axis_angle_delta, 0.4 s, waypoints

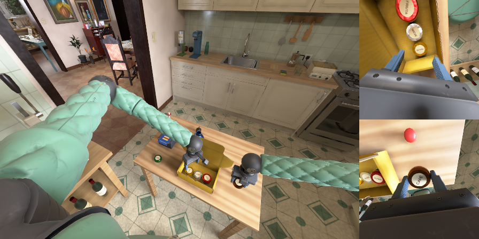R 533 -185 878, 0 0 -100, -11 -99 0, 55. L 562 86 871, 0 0 -100, -77 63 0, 73. Base. Camera 144 25 1623, 70 23 -67, 31 -95 0

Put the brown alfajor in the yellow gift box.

right position: -1.2 9.8 3.0; rotation: 0.01 0.01 -1.00 25.9; gripper: 5.3
left position: 1.6 9.6 0.4; rotation: 0.72 0.63 -0.30 0.2
base: 0.0 0.0 0.0
